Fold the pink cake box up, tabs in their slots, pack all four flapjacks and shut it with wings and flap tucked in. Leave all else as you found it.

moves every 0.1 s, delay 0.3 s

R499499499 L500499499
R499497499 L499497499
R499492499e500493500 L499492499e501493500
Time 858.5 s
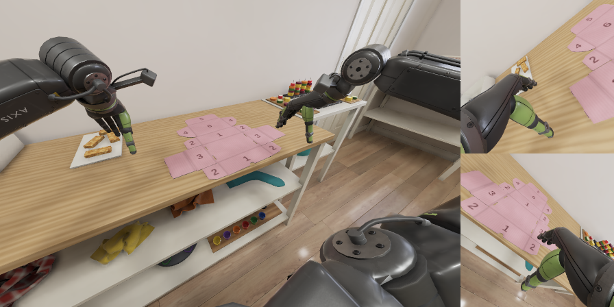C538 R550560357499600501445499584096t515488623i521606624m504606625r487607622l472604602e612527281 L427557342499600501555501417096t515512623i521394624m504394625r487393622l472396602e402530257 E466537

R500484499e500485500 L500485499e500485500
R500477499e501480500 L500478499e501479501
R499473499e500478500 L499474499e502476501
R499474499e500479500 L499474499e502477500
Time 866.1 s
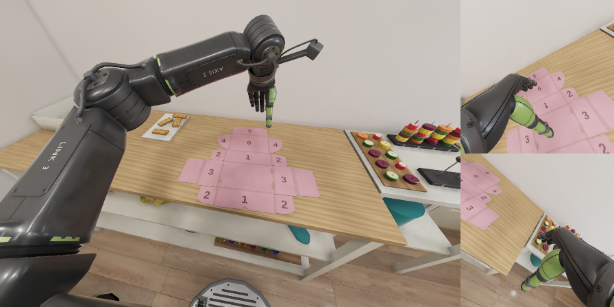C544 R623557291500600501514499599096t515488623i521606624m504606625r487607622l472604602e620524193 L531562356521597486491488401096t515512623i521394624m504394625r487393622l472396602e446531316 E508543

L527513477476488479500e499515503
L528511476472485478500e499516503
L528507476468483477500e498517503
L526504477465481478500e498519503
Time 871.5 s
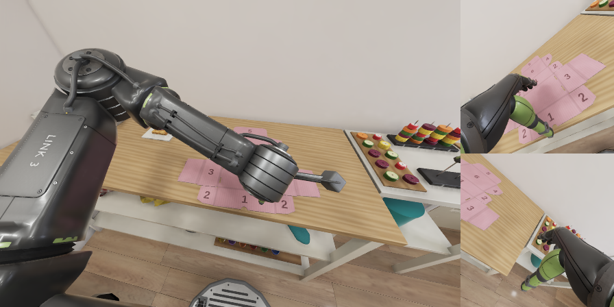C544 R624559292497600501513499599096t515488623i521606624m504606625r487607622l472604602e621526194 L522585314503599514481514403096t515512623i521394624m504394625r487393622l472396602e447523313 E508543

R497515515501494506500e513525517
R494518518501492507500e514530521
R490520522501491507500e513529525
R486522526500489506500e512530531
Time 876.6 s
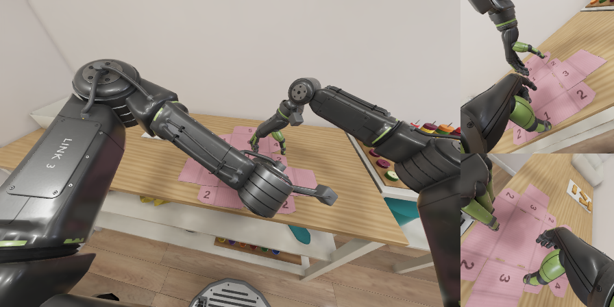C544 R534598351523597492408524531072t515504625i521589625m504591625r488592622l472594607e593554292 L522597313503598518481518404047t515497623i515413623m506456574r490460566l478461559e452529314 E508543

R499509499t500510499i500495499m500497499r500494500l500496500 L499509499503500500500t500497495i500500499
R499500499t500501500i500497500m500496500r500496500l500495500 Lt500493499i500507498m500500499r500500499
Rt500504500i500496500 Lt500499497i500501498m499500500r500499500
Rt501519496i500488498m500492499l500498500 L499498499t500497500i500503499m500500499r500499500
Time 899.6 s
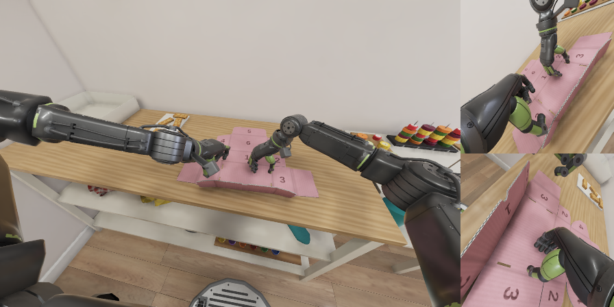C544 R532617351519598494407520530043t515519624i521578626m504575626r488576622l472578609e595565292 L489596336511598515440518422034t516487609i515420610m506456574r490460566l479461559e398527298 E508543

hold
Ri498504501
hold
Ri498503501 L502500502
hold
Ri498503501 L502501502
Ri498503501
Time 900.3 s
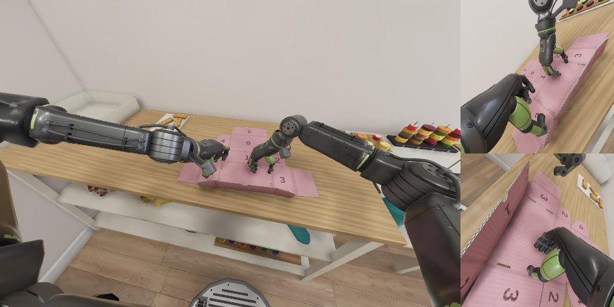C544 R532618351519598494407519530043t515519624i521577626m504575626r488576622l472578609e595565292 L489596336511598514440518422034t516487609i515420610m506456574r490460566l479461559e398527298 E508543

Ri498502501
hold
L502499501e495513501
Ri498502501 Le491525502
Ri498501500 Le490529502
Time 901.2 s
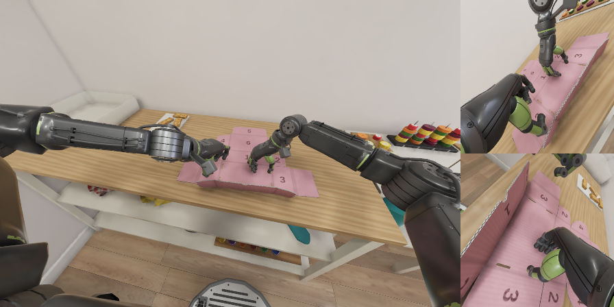C544 R532617351519598494407519530042t515519624i521577625m504575626r488576622l472578609e595565292 L489596336511598514440518422034t516487609i515420610m506456574r490460566l479461559e395538299 E508543

Le496527500
Ri499500501e499504500 Le498528500
Ri499500501e499503500 Le500526500
hold
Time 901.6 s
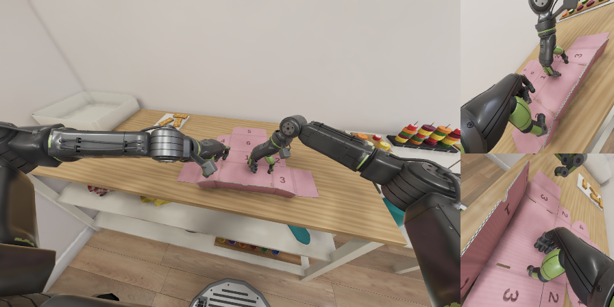C544 R532618351518598494407519531042t515519624i521576625m504575625r488576622l472578609e595565292 L489596336511598514440518422034t516487609i515420610m506456574r490460566l479461559e394550300 E508543

hold
Ri499499501
hold
hold
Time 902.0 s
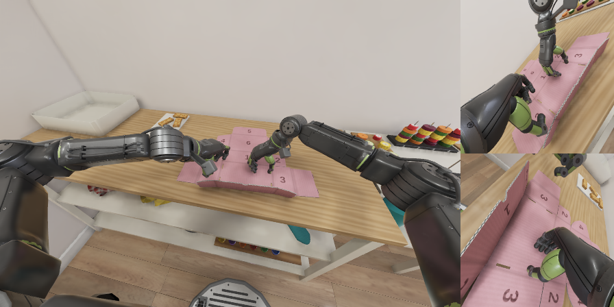C544 R532617351519598494407519531042t515519624i521576625m504575625r488576622l472578609e595565292 L489596336510598514440518422034t516487609i515420610m506456574r490460566l479461559e394557300 E508543

R509513499 L495504496501504499500
R509512499 L489509491502508498500
R509511499 L483513487503511498500
Ri498498501 L480517486503514498500
L484525491502513498500
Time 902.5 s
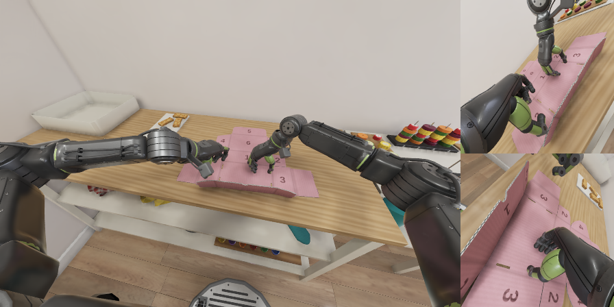C544 R532617350519598494407520531042t515519624i521577626m504575625r488576622l472578609e595565292 L487598334513598515435520426034t516487609i515420610m506456574r490460566l479461559e389558296 E508543

Ri498497500 L490531498501510498500
Ri499496500 L497530504501507499500
L501525509500504500500
Ri499496500 L505515516500506500500
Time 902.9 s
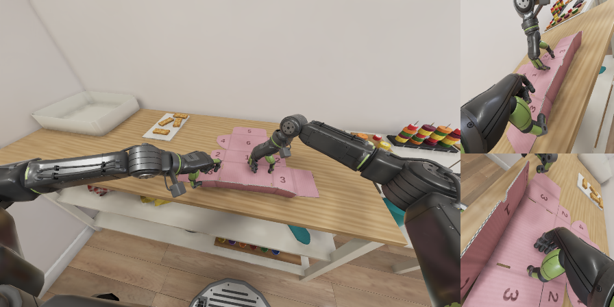C544 R532617351519598494407520531042t515519624i521577626m504575625r488576622l472578609e595565292 L480608331518597516424524440034t516487609i515420610m506456574r490460566l479461559e381561285 E508543

L507506521500510500500
Ri499495499 L509498524500511500500
L511495524500512500500
R507511499 L517494521500514500500t499500500
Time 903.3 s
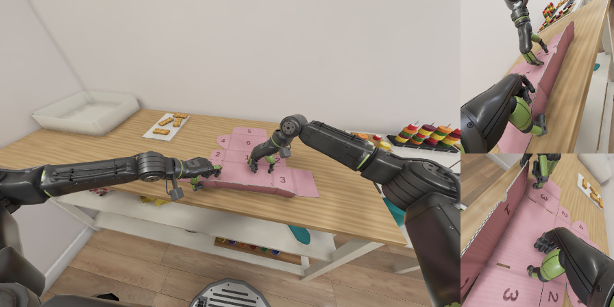C544 R532617350519598494407520531042t515519624i521576626m504575625r488576622l472578609e595565292 L481615337520597514418524448034t516487609i515420610m506456574r490460566l479461559e383563288 E508543

L523493516500515500500
Ri500501501 L529494508500516500500
Rm500503501 L533496501501517500500t499499500
Ri500503501m500504501 L535499492501517500500
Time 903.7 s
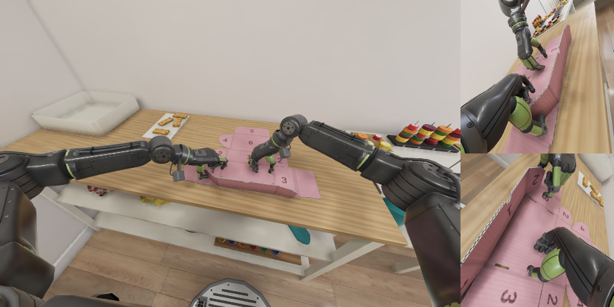C544 R533618351520598494407521531039t515519624i520571624m504573625r488576622l472578609e595565291 L488613345522597509409524465034t516487609i515420610m506456574r490460566l479461559e391561296 E508543

Ri500504502 L533500485500516500500t500499500
Ri500505502m500505501 L527502479500516500500e517506511
Ri500506502 L521503475500516500500t501499500e514506508
Ri500507501m499505501 L513505474500514500500e508506504
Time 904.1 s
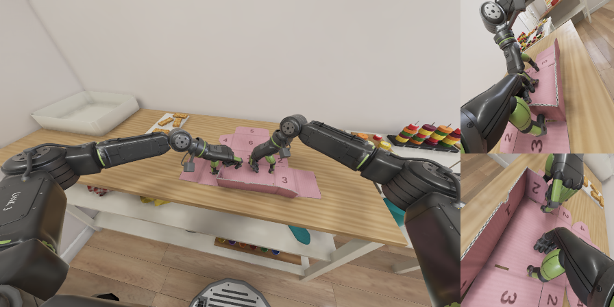C544 R533618351520598494407521531038t515519624i520571624m504573625r488576622l472578609e595565291 L501613343524597504404524489034t514487609i515420610m506456574r490460566l479461559e401565304 E508543

Ri501508501 L508503476500512500500
L502492488500507500500
Ri501509501 L499479499
L496472502500498500500t502500500
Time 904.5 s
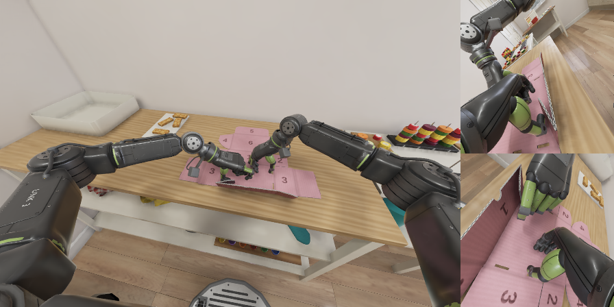C544 R532618351520598494407521531040t515519624i520571625m504575625r488576622l472578609e595565292 L507614332524597499403524509033t514486609i515420610m506456574r490460566l479461559e405567307 E508543

Ri501510502m500503502 L494471499500497500500
L486473502500497500500
Ri501511502 L478476507500498501500
L469485514t499500500e485492490
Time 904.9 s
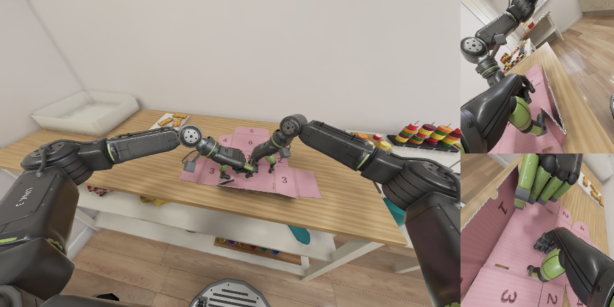C544 R533617351520598494407521531040t515519624i521572625m504576625r488576622l472578609e595565292 L505603332524597499403524509033t516486609i515420610m506456574r490460566l479461559e403563306 E508543

Ri501512501 L464496520500501502500e485497489
L463502522499502502500e490501492
Rm499502501 L467502520499502502500e493502494
Ri500513500 L474502515500502501500e495500496
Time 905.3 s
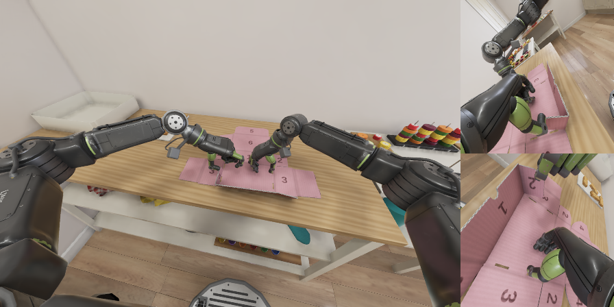C544 R533617351520598494407521531041t515519624i521572625m504576625r488576622l472578609e595565292 L493598337523597500403522508033t515486609i515420610m506456574r490460566l479461559e397560302 E508543

L482501511e496499497
Ri500514501 L490500506500501501500e499501499
Ri501515501m499502502
hold
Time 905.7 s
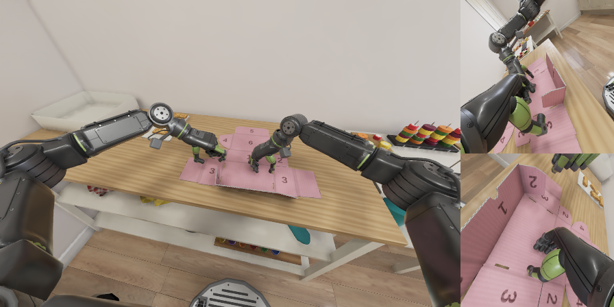C544 R533617351520598494407521531040t515519624i521572625m504576625r488576622l472578609e595565292 L481598344522598498403522511033t515486609i515420610m506456574r490460566l479461559e394560300 E508543

Ri501515501
Ri501516501
Rm499501502
Ri501516501 L500499499
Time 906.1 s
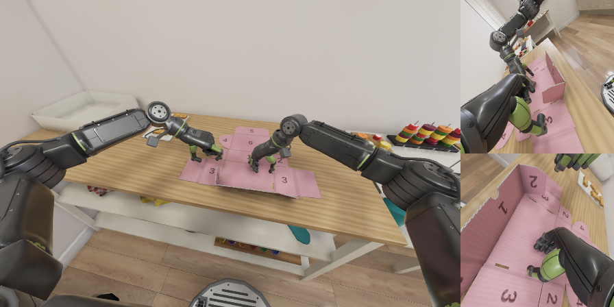C544 R533617351521598494407521531041t515519624i521573625m504576625r488576622l472578609e595565292 L480599345521598498403521511033t515486609i515420610m506456574r490460566l479461559e394560300 E508543

L500499498
Ri501517501
Rm500501502
L501499500
hold
R503513497 L496502504
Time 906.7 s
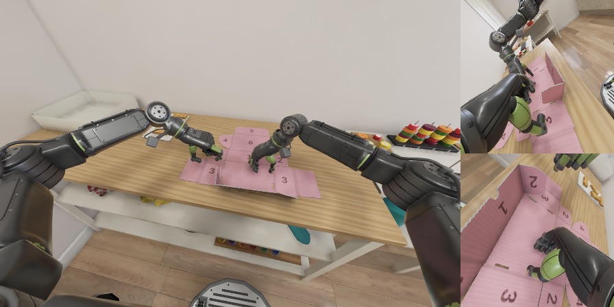C544 R533617351520598495407521531041t515519624i521574625m504576626r488576622l472578609e595565292 L480599344521598498403521511033t515486609i515420610m506456574r490460566l479461559e394560300 E508543

R503516497i500517501 L486507511500501499500
R503517497 L476513518
L468517526500502498500
L464520530500503498500
Ri500519501m500502501 L462522531499503498500e511508508
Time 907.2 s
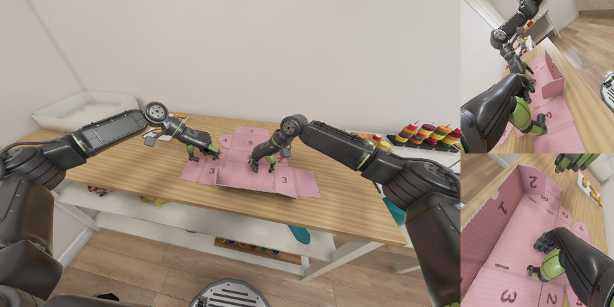C544 R533617351520598495407520531040t515519624i521574625m504575626r488576622l472578609e595565292 L474602349521598498403522512033t515486609i515420610m506456574r490460566l479461559e394562300 E508543

R504517497 L468524526500502498500
Rm500503501 L479528518500501499500
Ri500520500 L490530509
Ri500521500 L497526504
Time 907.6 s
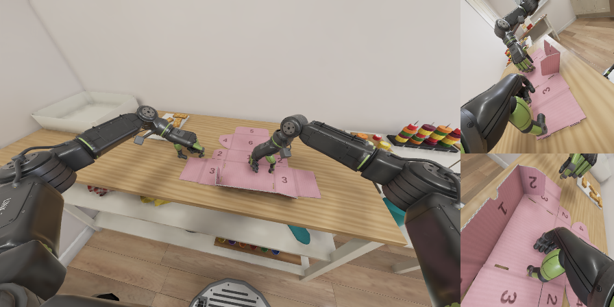C544 R533618351519598495407520531040t515519624i521573625m504574626r488576622l472578609e595565292 L459611361525597497405526516033t515486609i515420610m506456574r490460566l479461559e398567302 E508543

L501517501
Rm500503501 L504507500
Ri500521500m500503501 L507503499
Rm500503501 L508503499t500501501
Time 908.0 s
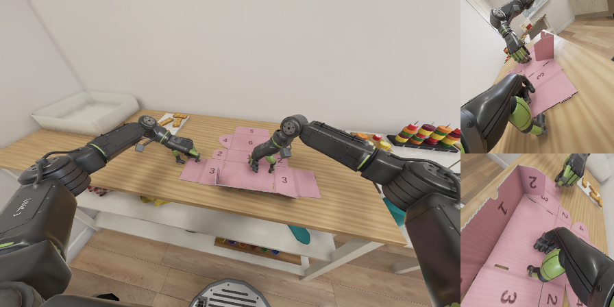C544 R533618351519598495407520531040t515519624i521574625m504575625r488576622l472578609e595565292 L456621364525597496405526516033t515486609i515420610m506456574r490460566l479461559e401571303 E508543

Ri500521500 L508503499
Ri500522501 L508503499
L508503499
hold
